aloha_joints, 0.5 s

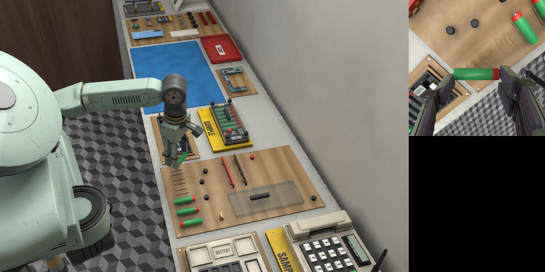R joints -102 111 72 118 63 95 29, 536 233 914, 0 -1 -100, -76 -64 0, 63. Torso joints 552. Base. Camera 286 -618 1783, 28 69 -67, 93 -37 0
[-1.773, 1.937, 1.248, 2.054, 1.091, 1.666, 0.506, 0.53, 0.552, 0.000, 0.000, 0.000]

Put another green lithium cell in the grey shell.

[-1.765, 1.953, 1.352, 1.839, 1.142, 1.663, -0.038, 0.44, 0.552, 0.000, 0.000, 0.000]
